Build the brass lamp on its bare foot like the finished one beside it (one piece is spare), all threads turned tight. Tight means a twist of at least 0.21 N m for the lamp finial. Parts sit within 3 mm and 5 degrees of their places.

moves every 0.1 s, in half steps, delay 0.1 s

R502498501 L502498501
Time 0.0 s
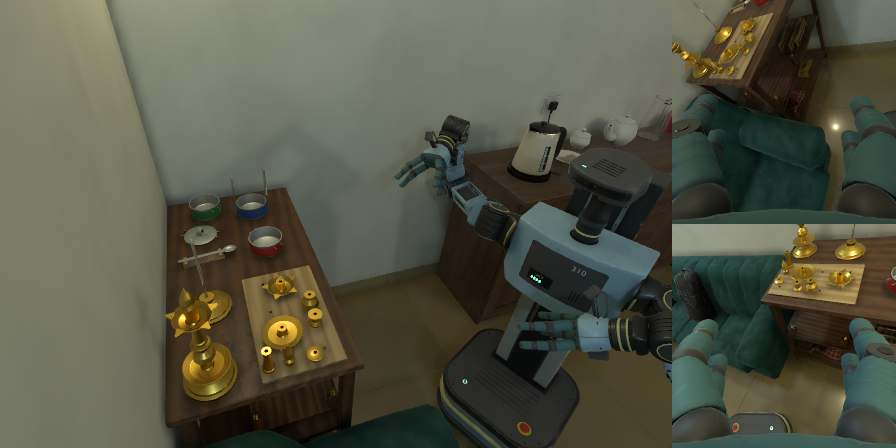C537 R564644492444549433435524572112t519434631i519566631m481566631r481434631e616684559 L609666379430553549571542557112t519566631i519434631m481434631r481566631e694695338

hold
R502492501e500494500 L502492501e500494500
R504484501e500486500 L502484501e502486501
R504474501e502476501 L504474501e502476501
R504468499e502468501 L504468501e502468501
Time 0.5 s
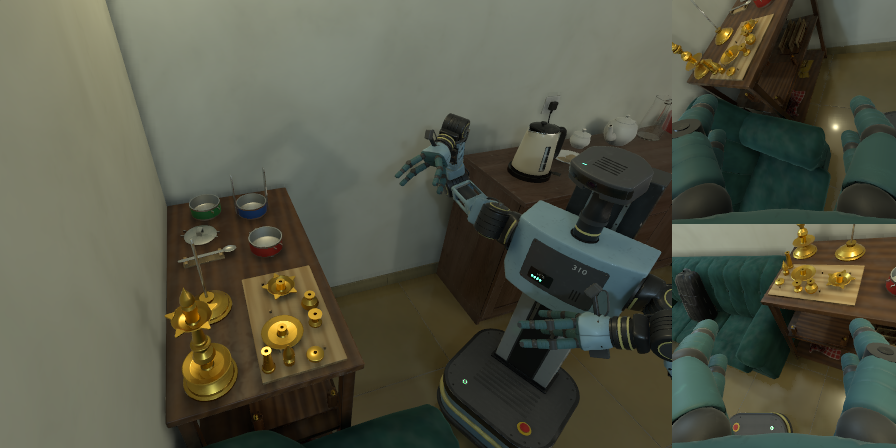C537 R564643492444549433435524572112t519434631i519566631m481566631r481434631e616683559 L609664379430553549571542557112t519566631i519434631m481434631r481566631e694694338

R504460499e502460501 L504460499e502462501
R502452501e500454500 L503452499e500454500
R502444501e498446499 L502446501e500446500
R502438501e496440501 L502438501e498440499
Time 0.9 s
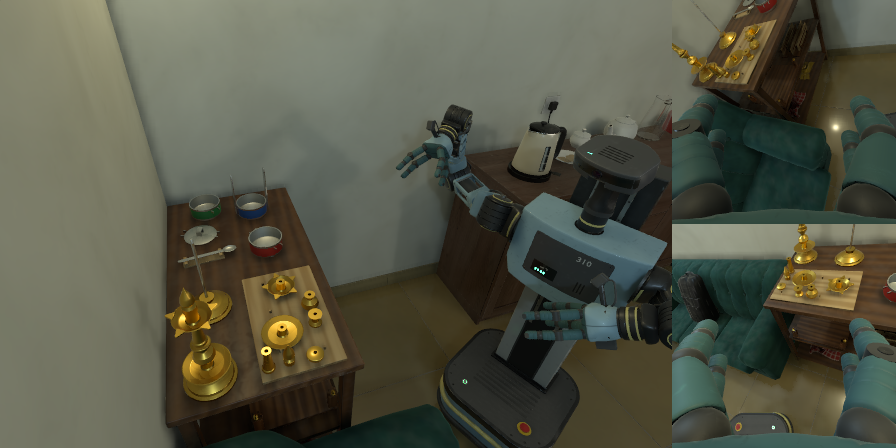C537 R564634492444549433435524572112t519434631i519566631m481566631r481434631e616674559 L609655379430553549571542557112t519566631i519434631m481434631r481566631e694684338

R504432501e492436499 L502432501e494436498
R504438501e494442500 L502438501e496442499
R502444501e498448499 L504446501e498448499
R503448499e500450500 L504450501e500452500
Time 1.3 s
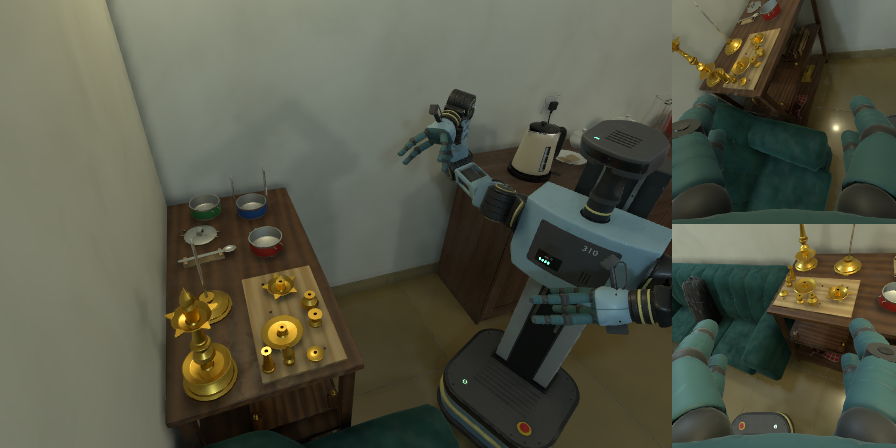C537 R564624492444549433435524572112t519434631i519566631m481566631r481434631e615665559 L609645379430553549571542557112t519566631i519434631m481434631r481566631e694676338

R503452499e502454501 L504452501e502454501
R504452501e502452501 L502450501e502452501
R504450501e502450501 L502448501e502450501
R504446501e502448501 L503446499e500448500
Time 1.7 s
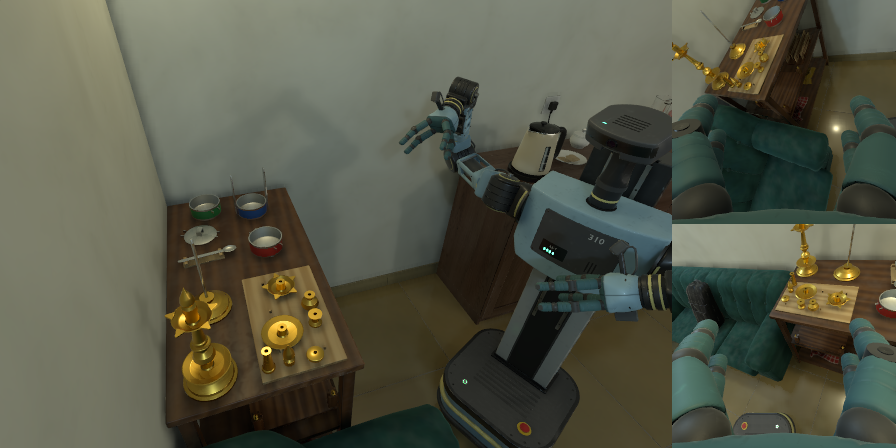C537 R564615492444549433435524572112t519434631i519566631m481566631r481434631e615656558 L609636379430553549571542557112t519566631i519434631m481434631r481566631e694667338

R504444501e500446500 L504446499e500448500
R502446501e500448500 L504448501e500448500
R502446501e500448500 L504446501e500448500
R502448501e502450501 L502448501e502448501
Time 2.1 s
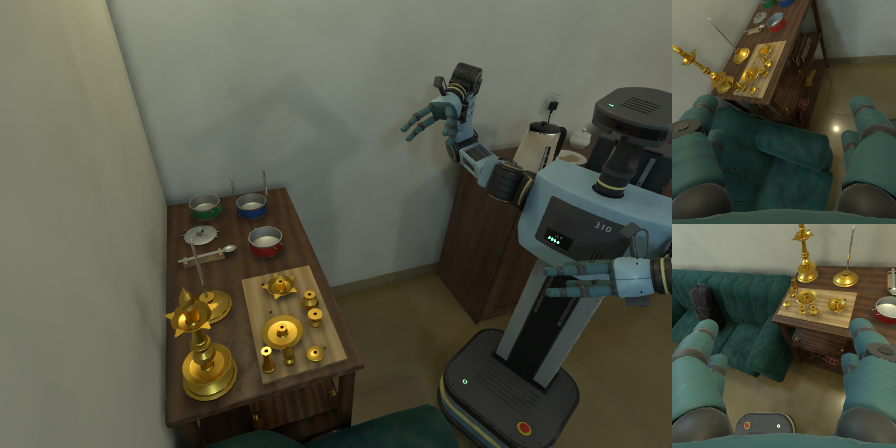C537 R564605492444549433435524572112t519434631i519566631m481566631r481434631e615647559 L609626379430553549571542557112t519566631i519434631m481434631r481566631e694657338

R504446501e500448500 L502446501e500448500
R504444499e500446500 L502446501e500446500
R504446499e500448500 L504448501e500448500
R504446501e500448500 L504446501e500448500
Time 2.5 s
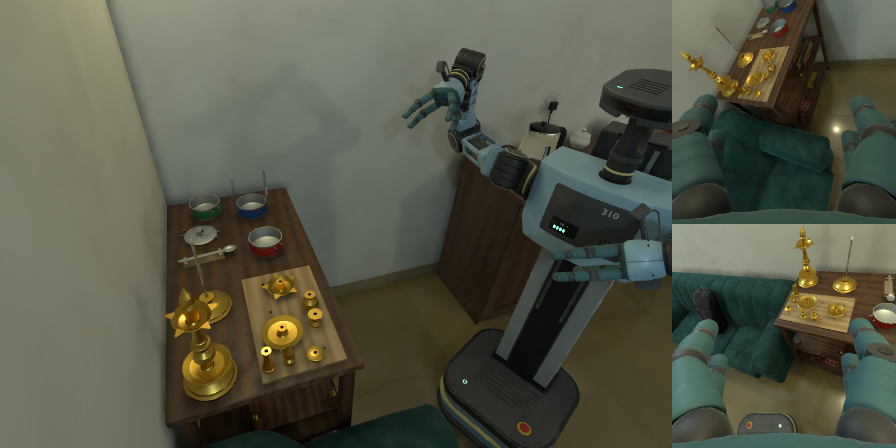C537 R564596492444549433435524572112t519434631i519566631m481566631r481434631e615637559 L609617379430553549571542557112t519566631i519434631m481434631r481566631e693648338

R504446501e500448500 L504446499e500448500
R504446501e500448500 L504446499e500448500
R502448501e500448500 L502448501e500448500
R502448501e500450500 L502448501e500448500
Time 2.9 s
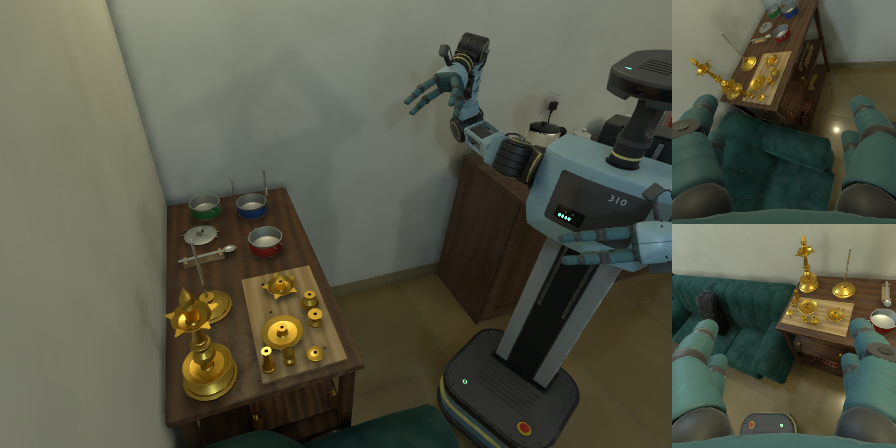C537 R564586492444549433435524572112t519434631i519566631m481566631r481434631e615627559 L609607379430553549571542557112t519566631i519434631m481434631r481566631e693638338

R504446501e500448500 L502446501e500448500
R504448499e502448501 L504448501e502448501
R504446499e500448500 L504446501e502448501
R504444501e500446500 L504446501e500446500
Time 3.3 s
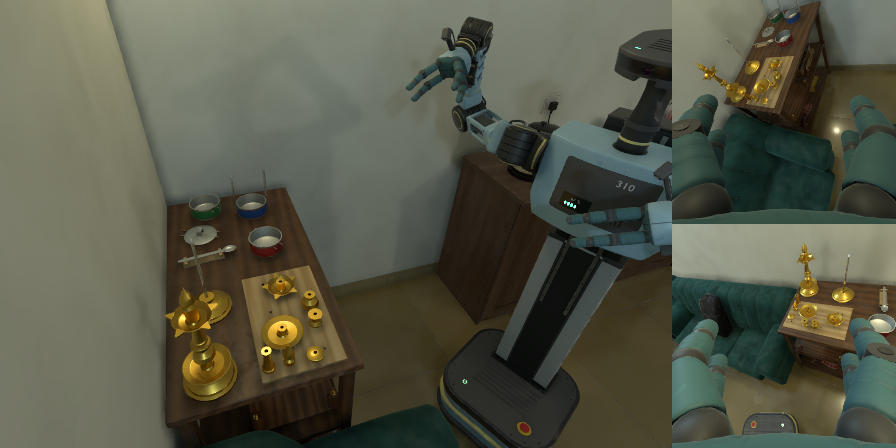C537 R564577492444549433435524572112t519434631i519566631m481566631r481434631e615618559 L609598379430553549571542557112t519566631i519434631m481434631r481566631e693629338

R504444501e500446500 L504446499e500448500
R504448501e502448501 L504448501e500448500
R504448499e500450500 L504448501e500450500
R504450501e500450500 L504448501e500450500
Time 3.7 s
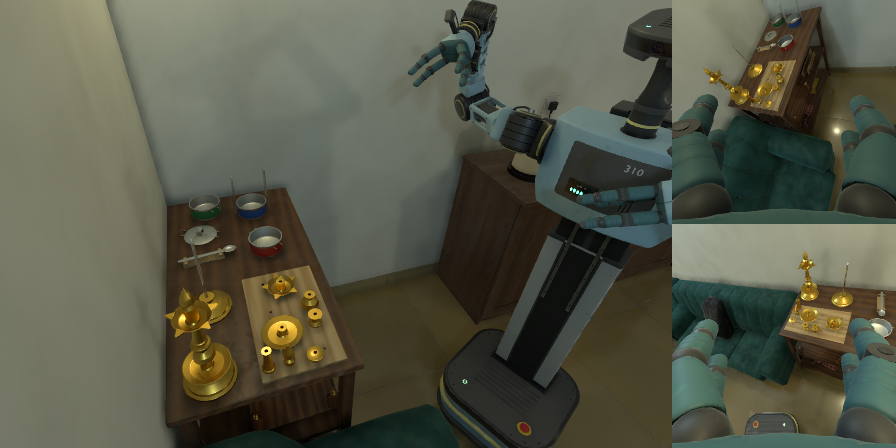C537 R564566492444549433435524572112t519434631i519566631m481566631r481434631e615606559 L609587379430553549571542557112t519566631i519434631m481434631r481566631e694617338

R504450501e500452500 L503450499e500450500
R502450501e502452501 L503450499e502452501
R502454501e504454499 L504454501e504454501
R504460501e510460501 L504460501e506458500
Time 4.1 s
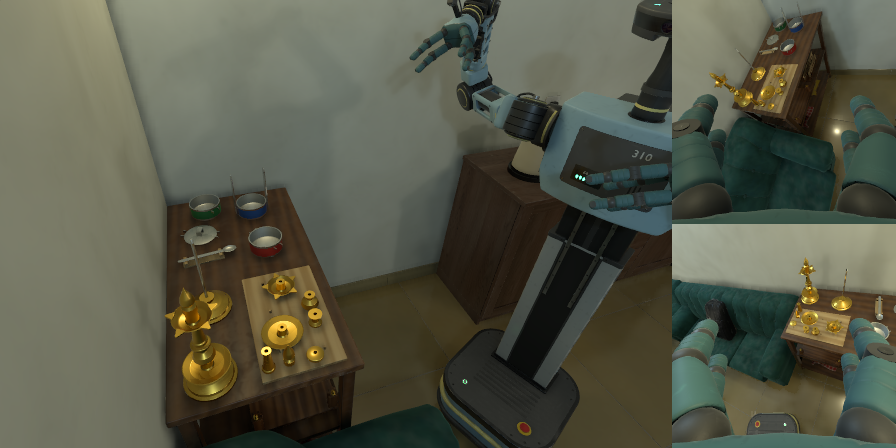C537 R564558492444549433435524572112t519434631i519566631m481566631r481434631e615600559 L609579379430553549571542557112t519566631i519434631m481434631r481566631e694610338

R504470501e508468501 L504470501e506466500
R504478499e504478501 L504478501e502478501
R504486499 L504486501e500488500
hold
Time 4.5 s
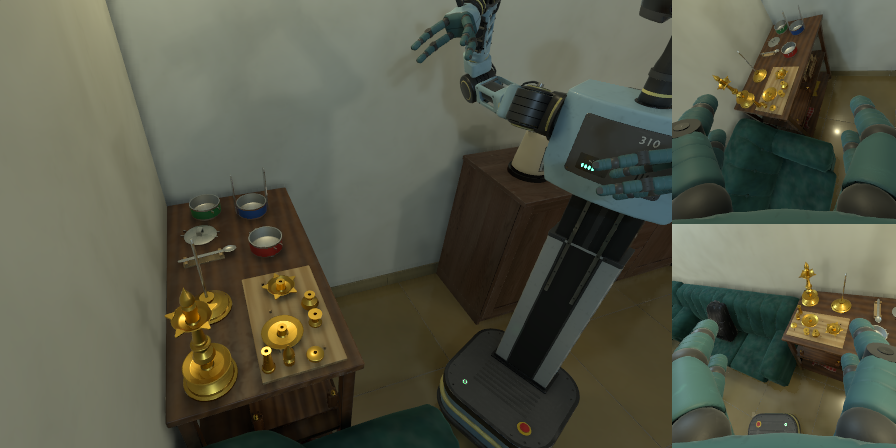C537 R564553492444549433435524572112t519434631i519566631m481566631r481434631e616593559 L609574379430553549571542557112t519566631i519434631m481434631r481566631e695604338

hold
hold
hold
B501498501
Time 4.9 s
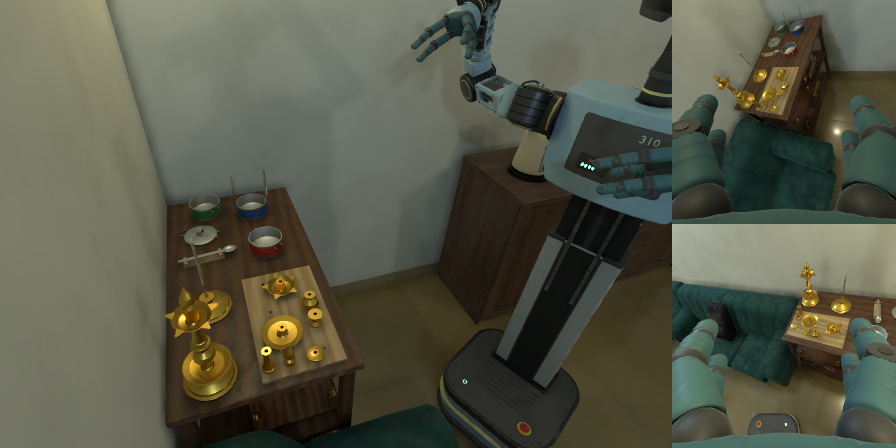C537 R564553492444549433435524572112t519434631i519566631m481566631r481434631e616593559 L609574379430553549571542557112t519566631i519434631m481434631r481566631e694603338

B504491504
B509482509
B514472515
B519463519
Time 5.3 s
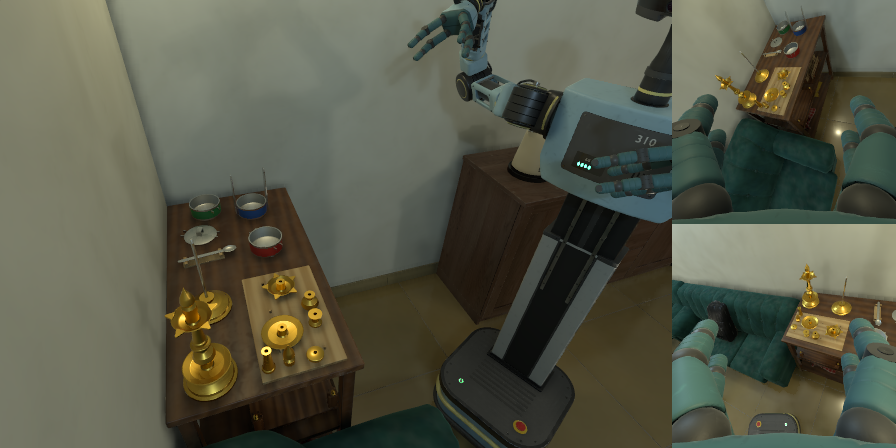C537 R560552491445549432433523571112t519434631i519566631m481566631r481434631e611593559 L607574379429552547570542558112t519566631i519434631m481434631r481566631e692603339

L488500504 B523456523
B527450526
B529446529
B530442530
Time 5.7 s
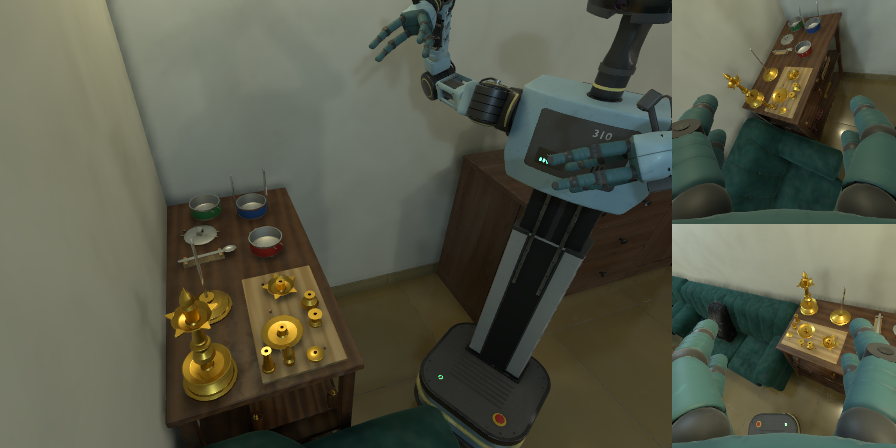C537 R535553491451549428428524566112t519434631i519566631m481566631r481434631e585593561 L590574382426553542566542563112t519566631i519434631m481434631r481566631e681603347

B531441531
B532441531
B531442530
B529445529
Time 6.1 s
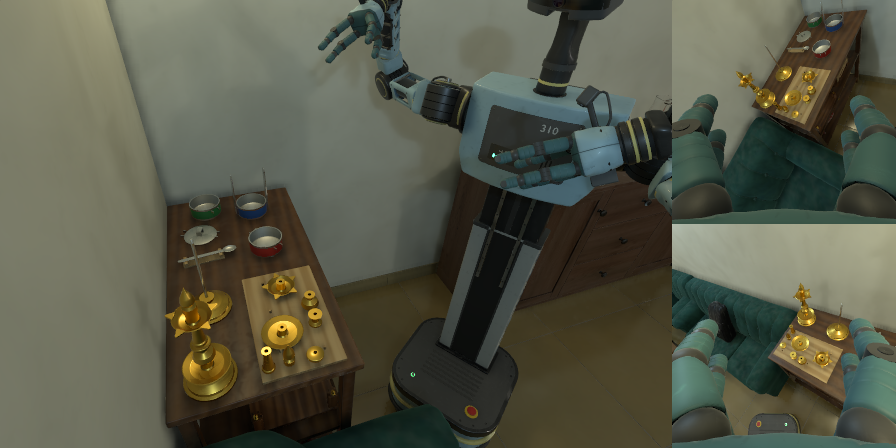C537 R501553486458549423422524558112t519434631i519566631m481566631r481434631e540593561 L567574384422553534559542569112t519566631i519434631m481434631r481566631e660603360

B526450526
B523456523
B519463519
B514471515
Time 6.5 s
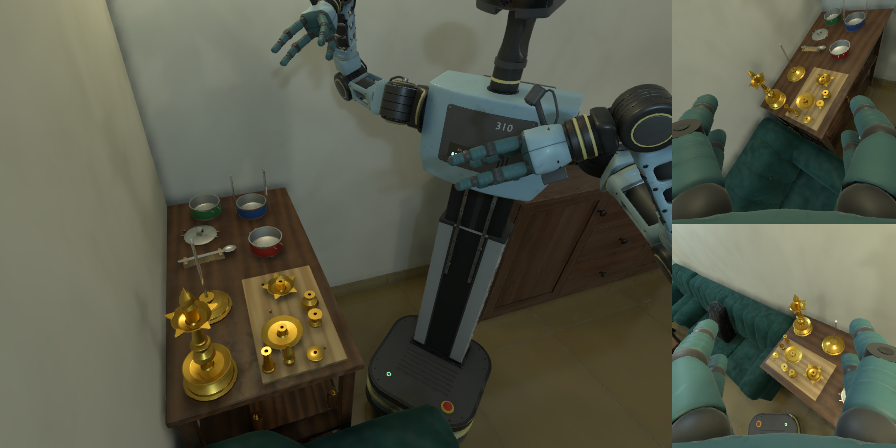C537 R479553480464549421418524552112t519434631i519566631m481566631r481434631e512593558 L552574383420553529554542573112t519566631i519434631m481434631r481566631e646603366

B510480510
B505490506
hold
hold
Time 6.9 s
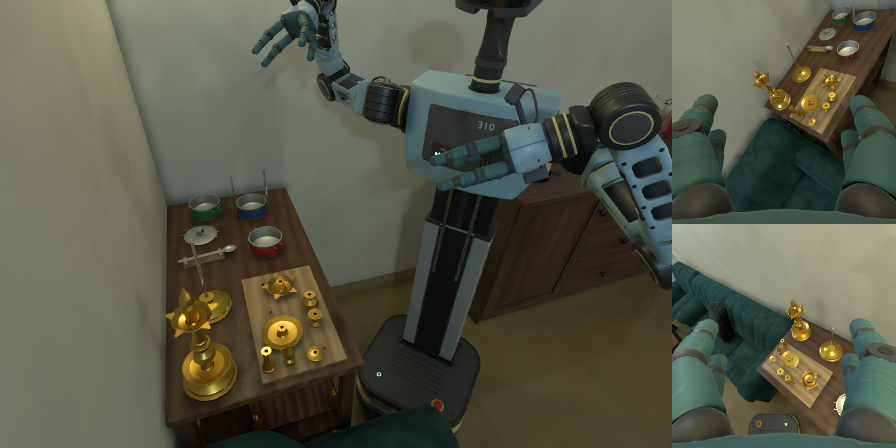C537 R473553478466549420417524550112t519434631i519566631m481566631r481434631e504593557 L548574383419553527552542574112t519566631i519434631m481434631r481566631e643603368

hold
hold
hold
R498496495498500493500t500507500i500493500m500493500r500507500 L497500501
